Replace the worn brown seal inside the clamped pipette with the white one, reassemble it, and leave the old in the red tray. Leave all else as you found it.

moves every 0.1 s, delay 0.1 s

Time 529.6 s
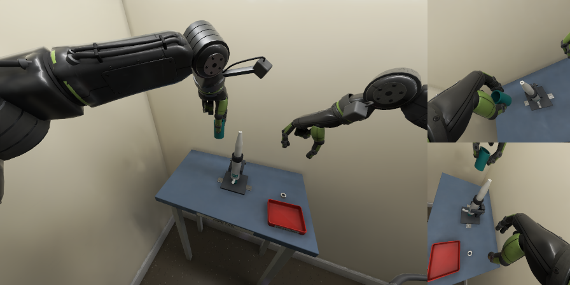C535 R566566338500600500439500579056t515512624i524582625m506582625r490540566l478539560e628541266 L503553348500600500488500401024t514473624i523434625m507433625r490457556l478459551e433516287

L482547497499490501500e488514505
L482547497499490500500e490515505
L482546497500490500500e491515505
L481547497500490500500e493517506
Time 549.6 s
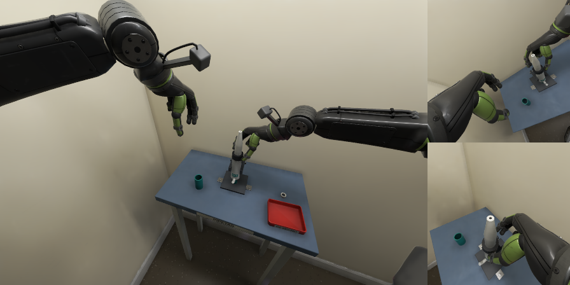C535 R526581354451586488477500597051t514511624i524577625m506577626r490540566l478539560e614532289 L481546340499600500471500404052t515487624i524419625m507419625r490460566l478461559e410515278

R510500509t502509500
R514500504t503507500
R510498501t502500500
R503498499t501497500
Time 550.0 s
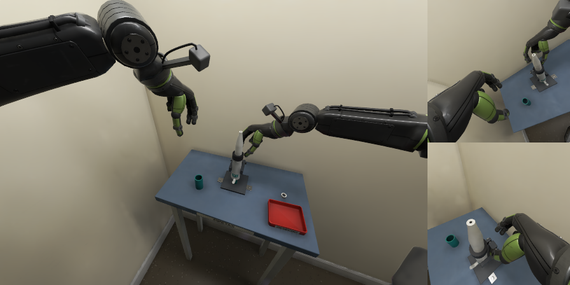C535 R531582359451586488477500597042t514520625i524577625m506577626r490540566l478539560e616533288 L481547340500600500471500404052t515487624i524419625m507419625r490460566l478461559e410515277

Rt500496500
hold
R500499491
R506498467
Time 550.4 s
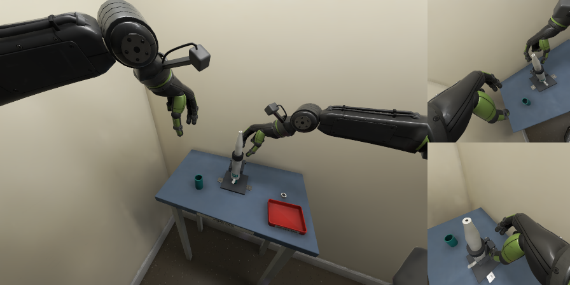C535 R531581359451586488477500597045t515517625i524577625m506577626r490540566l478539560e616534288 L481546339500600500471500404052t515487624i524419625m507419625r490460566l478461559e410515277

R508498452501501499500
R501497462
R493498482500500500500
R489500500e495494507
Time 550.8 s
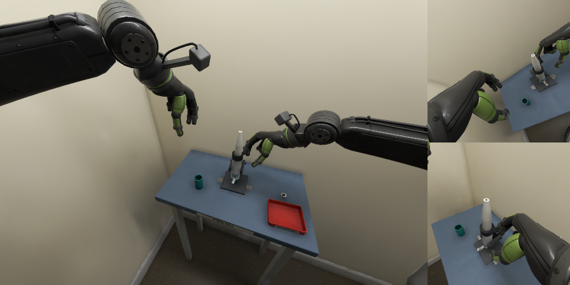C535 R533581345451587490478499598045t515517625i524577625m506577626r490540566l478539560e623540279 L481546339500600500471500404052t515487624i524419625m507419625r490460566l478461559e410515278

R485501507e491490513
R481501506e488488515
R480500506i502498500
R483500512i502495500
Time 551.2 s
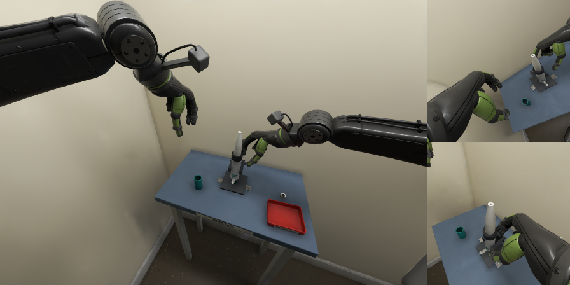C535 R529581346451587490479499598048t515517625i523582626m506577626r490540566l478539560e619536282 L481547339500600500471500404052t515487624i524419625m507419625r490460566l478461559e409516277

R489499518i501495500
R499499517i500498500
R506499514i499500500
R506499514t501506500
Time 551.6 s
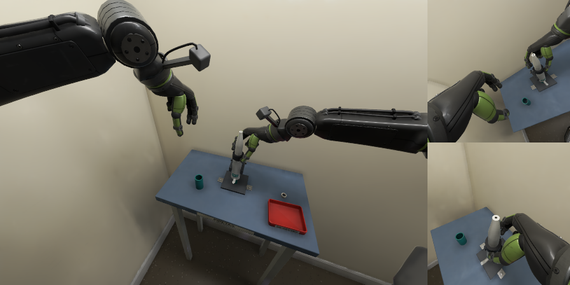C535 R525581353452587489478500597051t514511625i525577626m506577626r490540566l478539560e615531289 L481546340500600500471500404052t515487624i524419625m507419625r490460566l478461559e410515277

R505499514t502508500
R510499510t503508500
R513499504t503507500
R510499500t501502500
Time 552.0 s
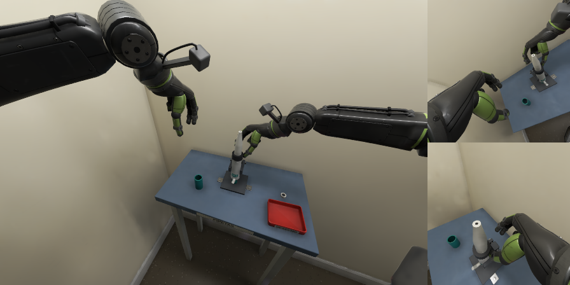C535 R529581358451587489477500597045t515517625i524577626m506577626r490540566l478539560e615533289 L481547340500600500471500404052t515487624i524419625m507419625r490460566l478461559e410515277

Rt500499500
Rt499497500
hold
R500498499500499499500t500495500i500504500m500504500 L501499500t500495500i500505500m500505500
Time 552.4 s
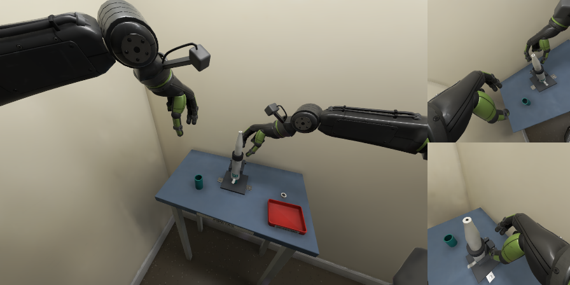C535 R532581359451587489478500598044t515518625i524577626m506577626r490540566l478539560e616534288 L481546339500600500471500404052t515487624i524419625m507419625r490460566l478461559e410515277

R503496496501498498500 L507500501
R509493493502497496500 L516500502t500495500i500505500m500505500
R517490488503494493500t500498500 L529501505t500496500i500504500m500504500
R523487485504491490500 L540501509t500498500i500501500m500501500e536495514
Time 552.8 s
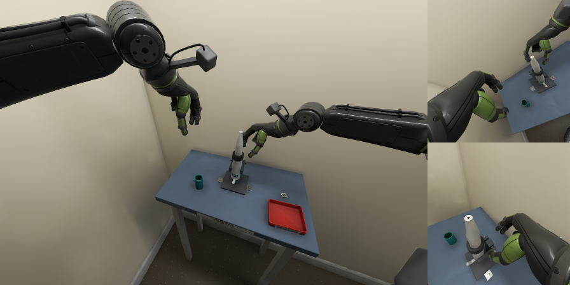C535 R534580357454588489475499597052t515513625i524581625m506581626r490540566l478539560e618534286 L485547340500600500471500404043t515483624i524424625m507424625r490460566l478461559e413515279

R526486483505490489500 L546502510t501488498i499506499m500506498r500500499l501500499e543495514
R526486482506490489500 L548502511t500499500i500501500m500501500r500500501l501500500e546498513
R526486481505489488500 L548502511t501489498i499506499m500506499r500500499l500500499e549502512
R526485482505489488500 L546504510t499504501i500498501m500498501r500500501l500500501e547505510
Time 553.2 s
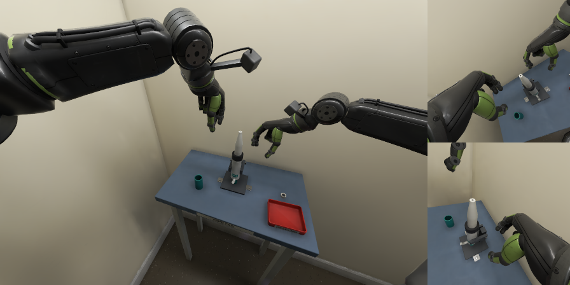C535 R545575351470595491462497592054t515512625i524581625m506581626r490540566l478539560e622539279 L504548345499600500471500404031t516475624i523429625m507429624r490460565l479461559e431514285

R525485482505490488500 L537512508e538508508
R525485482505490488500 L526520506e525510507
R524486482505490489500 L512527502t500503500e509511507
R522487484504491490500 L502530499e499511507
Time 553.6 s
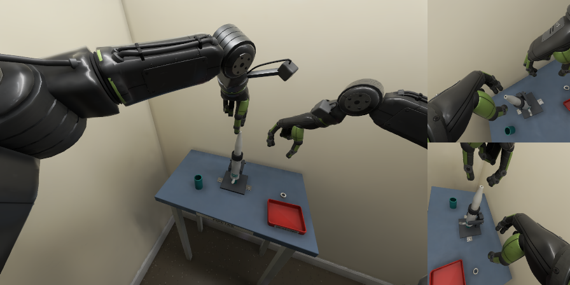C535 R557570343488599495447498585054t515512625i524581625m506581626r490540566l478539560e626544273 L521553350499600500471500404036t515478624i523427626m507427625r490460566l479461560e447517289

R515491488503494492500 L498532499e495513507
R509495493502496495500 L499530499e496518509
R504497497 L500523499e497518508
L499515499e498512505
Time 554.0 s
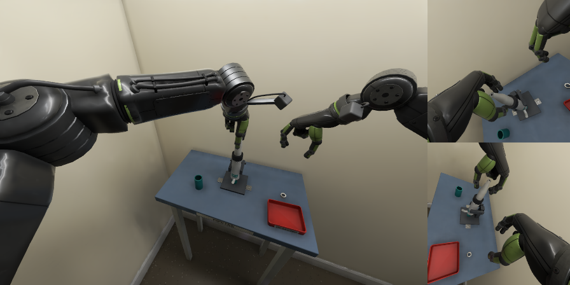C535 R566566339500600500439500579054t515512625i524581625m506581626r490540566l478539560e628549270 L522567350499600501471500404037t515479624i524427626m507427625r490460566l479461560e445523292

L499505498
L499500498
hold
hold
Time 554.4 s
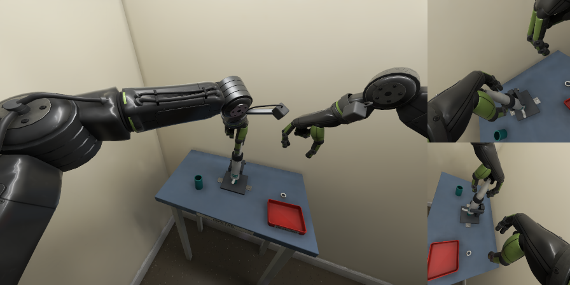C535 R566566338500600500438500579054t515512625i524581625m506581626r490540566l478539560e628549270 L522572350499600501471500404037t515479624i524427626m507427625r490460566l479461560e444526293

L499499498500501500500t500495500i500506500m500505500
L499499498499501499500
Lt500495500i500506500m500505500
Lt500496500i500506500m500505500
Lt500497500i500506500m500505500
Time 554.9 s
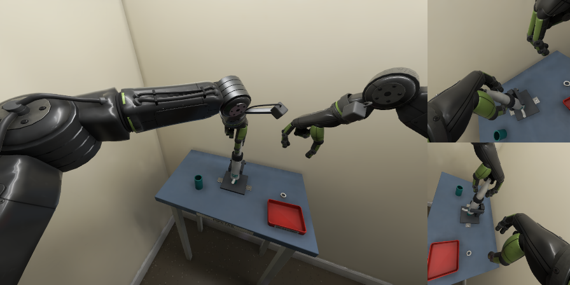C535 R566566339500600500438500579054t515512625i524581625m506581626r490540566l478539560e628549270 L522572350500600500471500404027t515475624i524433626m507432625r490460566l479461560e444526293

Lt500496500i500506500m500505500
Lt500496500i500501499m500505500
Lt500501500i500503499m500501500
Lt501491498i499508498m500504498r500500499l500500499
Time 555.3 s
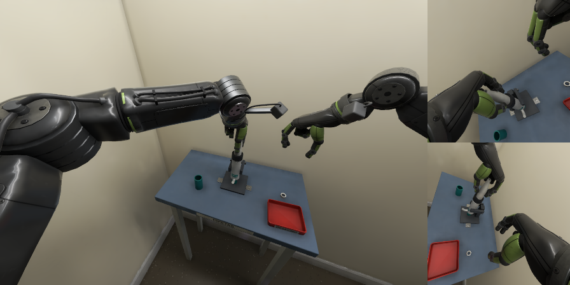C535 R566566338500600500438500579054t515512625i524581625m506581626r490540566l478539560e628549270 L521572350500600500471500404020t515472624i524437626m507437626r490460566l479461560e444526293

Lt502481494i498512497m499509496r500500497l501500497
hold
L499498498t501481494i498512496m499509496r500500497
L499496498t501481494i498513496r500500497l501500497
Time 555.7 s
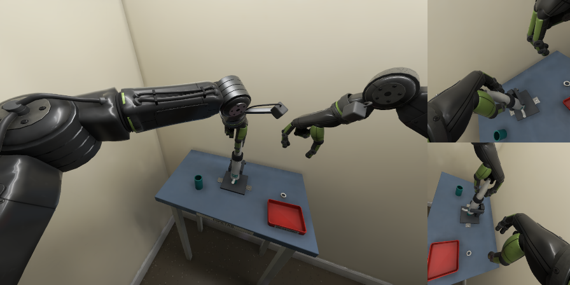C535 R566566338500600500438500579054t515512625i524581625m506581626r490540566l478539560e628549270 L522572350500600500471500404017t515470624i524438626m506438625r490460564l479461557e444526293

L499492498m500509496r500500497
L499488499t502478492i498514495m500510496r500500497
L499484498t503475491i497515495m500512495r500500497l500500498
L499482498t504474491l500500498
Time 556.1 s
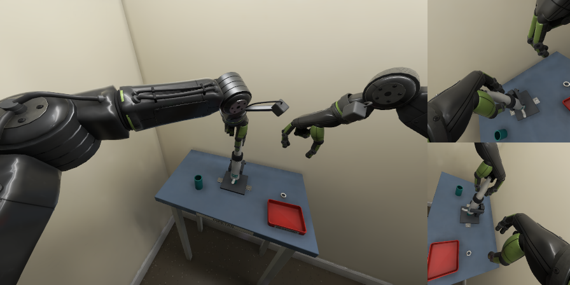C535 R566566338500600500438500579054t515512625i524581625m506581626r490540566l478539560e628549270 L522570349500600500471500404016t514470624i524439626m506438625r490460561l480461555e444525293

L499478499r500499497l500499498
L499473499t505474490
R499499498 L499472498
L500479499i498515494r499499499l500499499
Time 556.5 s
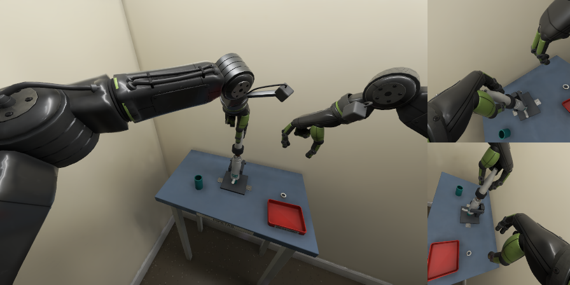C535 R566566338500600500438500579054t515512625i524581625m506581626r490540566l478539560e628549270 L522561350500600500471500404016t514470624i524439626m506438625r491460557l479460552e445522292

L499485499
L499491499
Lr500498499l500499499
hold
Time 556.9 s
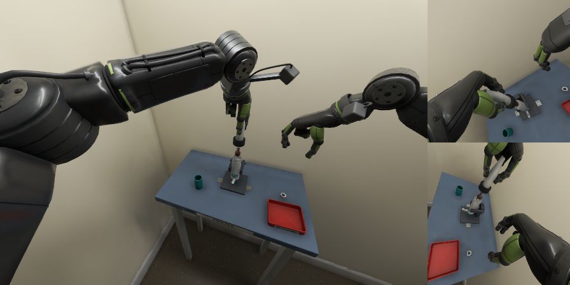C535 R566566338500600500438500579054t515512625i524581625m506581626r490540566l478539560e628549270 L522554350500600500471500404016t514470624i525439626m506438625r490459557l479459551e447520291

hold
Rt500512500i500488500m500488500 L493499497
R498498499t500511499i500495500m500495499r500500499l501500499 L485498495e487495497
R492498500t500504500i500497500m500496500r500500501l501500500 L471496492
R485497502t500504500i500496500m500496500 L460494489
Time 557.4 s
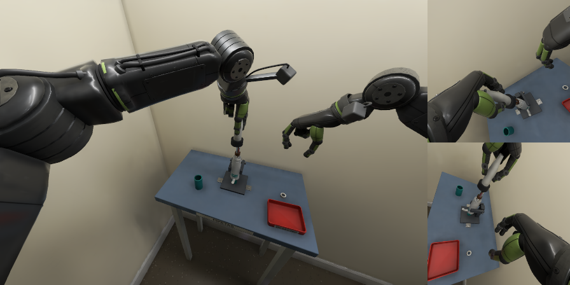C535 R566566338500600500438500579038t515520625i524573626m506574626r490540566l478539560e628548270 L519554349500600500471500404016t514470624i525439626m506438625r490457556l478458550e444519290

R473496505t500505499i500495499m500497499r500501500 L453494487500500500500
R461495508t502524494i499487497m500488496r500500498l500500498 L451494487t506475490
R454496510t500505499i500497499m500497499r500500499l500500499e481465522 L453494487500500501500e460498486
R451495511t501514496i499492498m500492498r500500498l500500498e476465525 L458494488e465498485
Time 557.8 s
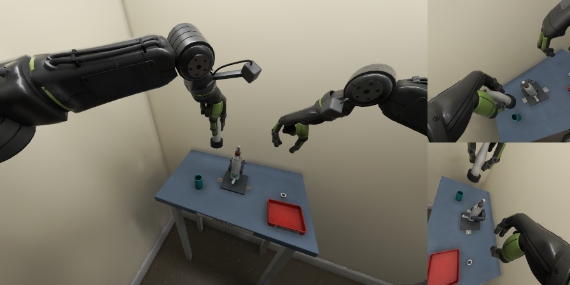C535 R555565341501600500438500579025t516529623i523568624m506569624r490540566l479539559e624538275 L500552344500600500471500404016t514470624i525439626m506438625r490457556l478458550e425519287

R451495511t499488503i501504502m500504503r500500501l500500501 L470495491e475500488
R452495510 L481497494500500500500
R456498509m500505502 L491498496
R462502508i500502500
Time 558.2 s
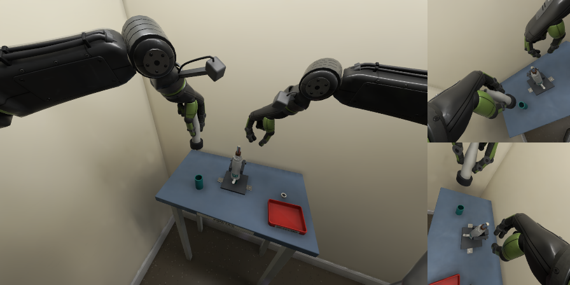C535 R534564346501600500438501579024t515529624i524567625m506568625r490540565l479539559e612523286 L487550341500600500471500404016t516470624i525439626m506438625r490457556l478458550e413519281

R476511504t500499500
R490520501
R498525499
R499524498
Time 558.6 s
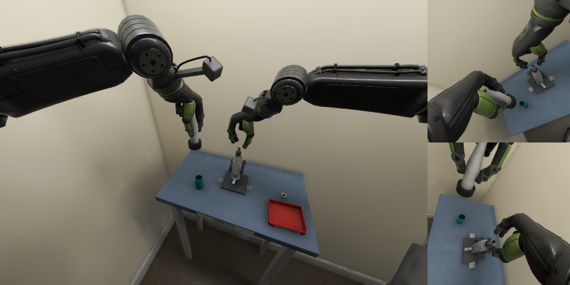C535 R523569349501600500438501579030t515525624i524569625m506570625r490540566l478539559e604518292 L486550340500600500471500404016t516470624i525439626m506438625r490457556l478458550e413519281

R499520499
R499515499
R500508499 Li496516494
hold
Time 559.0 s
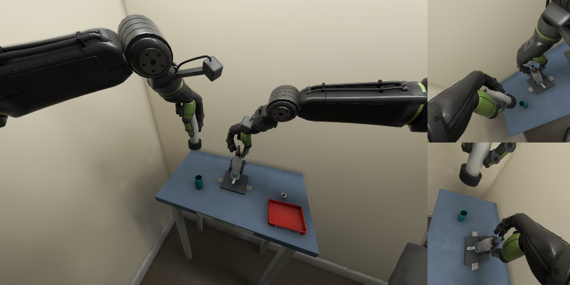C535 R523578349501600500439500579030t515525624i524569625m506570625r490540566l478539559e604520293 L486550340500600500471500404016t516470624i525439626m506438625r490457556l478458550e413519281

hold
hold
hold
R499498498500499500500t500504500i500496500m500495500
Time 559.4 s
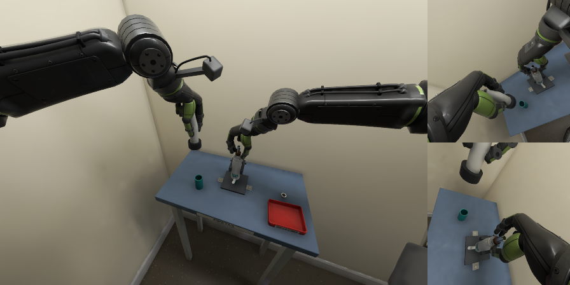C535 R523579349500600500439500579030t515525624i524569625m506570625r490540566l478539559e604520293 L486550340500600500471500404016t516470624i523438626m506439625r490457556l478458550e413519281

R500498498
Rt500504500i500496500m500495500
Rt500504500i500495500m500495500
Rm500495500
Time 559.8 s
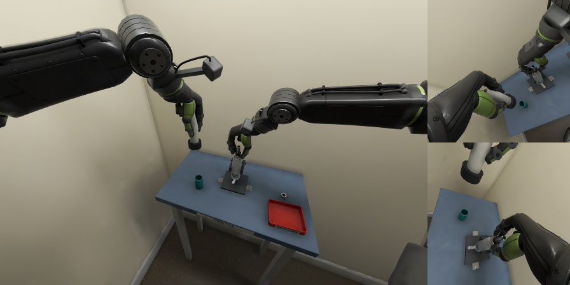C535 R523578349500600500438500578022t515528624i524565625m506565625r490540566l478539559e605520293 L486550340500600500471500404016t516470624i523438626m506439625r490457556l478458550e413519281

Rt500503500i500495500m500495500 Lt503474491
Rt500503500i500495500m500495500
Rt500504500i500495500m500499500
Rt500503499i499498499m500498499
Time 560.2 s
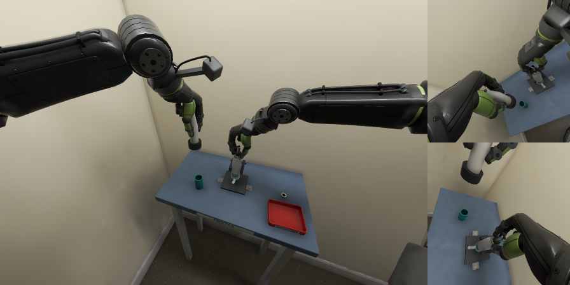C535 R523578349500600500438500578014t515531624i524561626m506560626r490540566l478539559e605520293 L486550340500600500471500404016t516470624i523439626m506439625r490457556l478458550e413519281

Rt501510497i499496498m500495497r500501498l500500498
Rt501515495i498493497m500492496r500500497l501500497
Rt501512496i499494498m500494497
R500496499t501512496i499493498m500493497r500500497l501501497
R500493499r500500497
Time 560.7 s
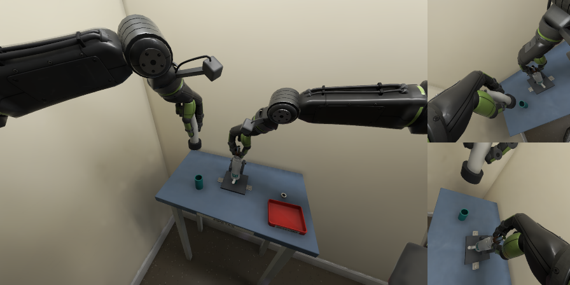C535 R523579349500600500438500578011t516533624i524560625m506559625r490540563l479539557e605520293 L486550340500600500471500404016t515470624i523439626m506439625r490457556l478458550e413519281

R499489499t501513496i498492497l500500498
R499485499t501515495i498491497m499491496r500500497l500500498
R499481498t501517494i498490496l500500498
R499479498r500501497l500501498e501498498
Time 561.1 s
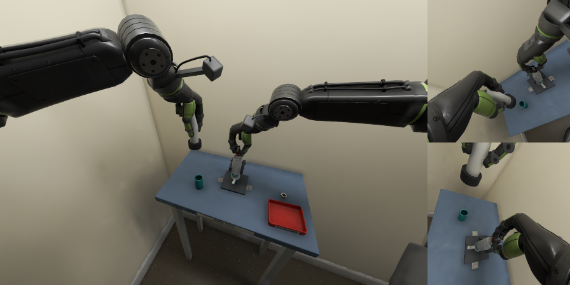C535 R523576348500600499438501578011t516533624i524560625m507559625r490540560l479540554e605520292 L486550340500600500471500404016t515470624i523439626m506439625r490457556l478458550e413518281

R499476499l500501498 Lt503474490i498516494
R499478499i498491497r500501498
R499481499
R499488498 L499499499
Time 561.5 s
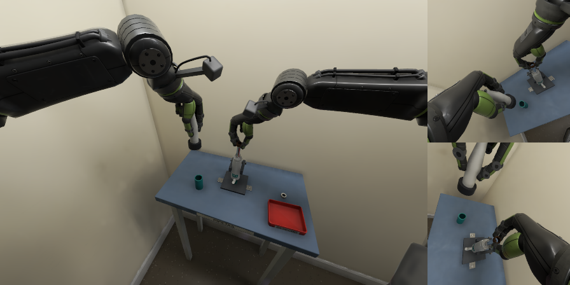C535 R523567349500600500438500578010t516534624i524559625m506558625r490541557l478541552e605518291 L486550340500600500471500404016t515470624i524439626m506439625r490457556l478458550e413518281

Rr499501499l500501499
R500498499
hold
hold
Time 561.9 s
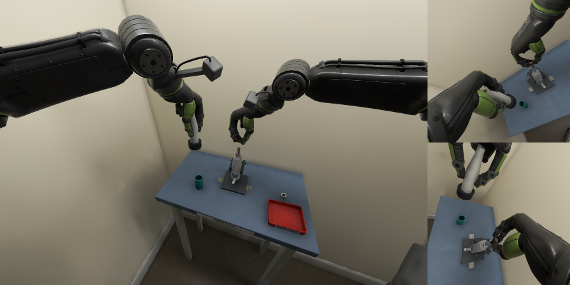C535 R523564349500600500438500578010t516534624i524560625m506558625r490542556l478542551e604517291 L486550340500600500471500404016t515470624i524439626m506439625r490457556l478458550e413519281

R503499495500499500500
R508499490500497500500
R516500481500495500500
R524501474500493500500
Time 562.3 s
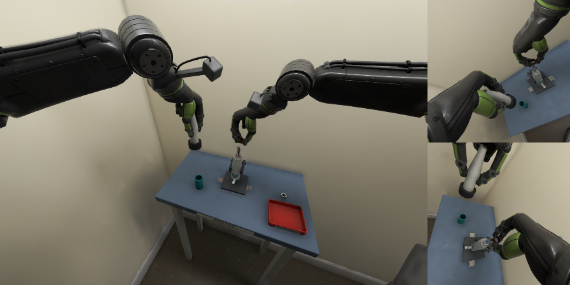C535 R525564347500600500436500577010t516534624i524560625m506558625r490542556l478542551e607518290 L486550340500600500471500404016t515470624i524439626m506439625r490457556l478458550e413519281

R529504469500491500500
R531509467500489500500
R530517469500489500500
R526524472500489500500
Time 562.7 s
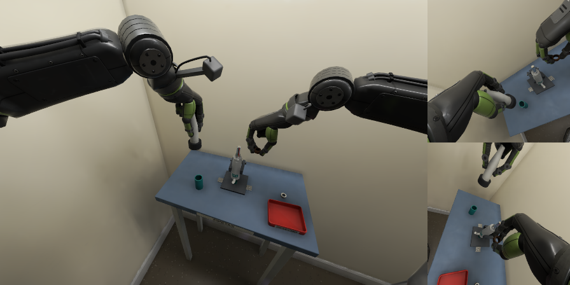C535 R537567335500600500427499568010t516534624i524560625m506558625r490542556l478542551e619530280 L486550340500600500471500404016t515470624i524439626m506439625r490457556l478458550e413519281

R523531474499489500500
R521534477499490499500
R520535478500490499500
R520536478500490500500
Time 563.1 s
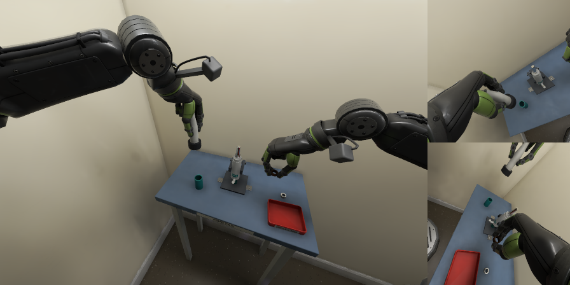C535 R548580324499600500417499555010t516534624i524560625m506558625r490542556l478542551e628551270 L486550340500600500471500404016t515470624i524439626m506439625r490457556l478458550e413519281

R520537479500490500500e504548469
R519537480499490499500
R514536483499492499500
R509534488500495500500
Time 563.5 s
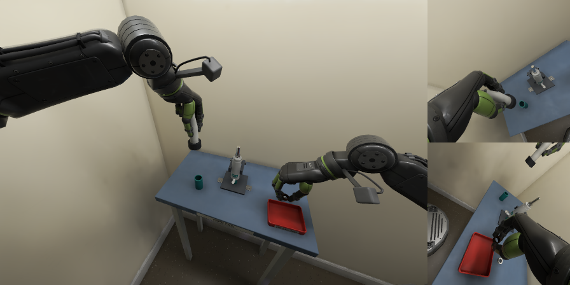C535 R557597315499600500409499542010t516534624i524560625m506558625r490542556l478542551e630572257 L486550340500600500471500404016t515470624i524439626m506439625r490457556l478458550e412519281

R505525494500497500500
R501515498
R499506499500500499500
hold
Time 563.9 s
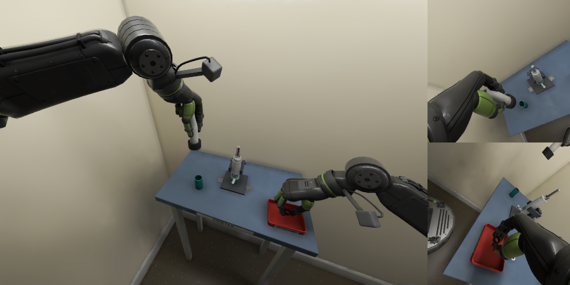C535 R560609312499600500407499537010t516534624i524560625m506558625r490542556l478542551e629580250 L486550340500600500471500404016t515470624i524439626m506439625r490457556l478458550e412519281

Rt500516495i498489496r500501500
hold
R499500500
R499504500 Lt505474490
